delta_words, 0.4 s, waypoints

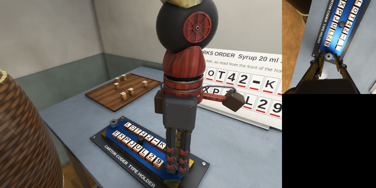R 59 304 234, -1 100 -1, 33 1 94, 36. Base. Camera 370, -4 49 87, 100 9 0

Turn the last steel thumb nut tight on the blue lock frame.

R right 1 near 1 ccw 10 close 36 B500500500
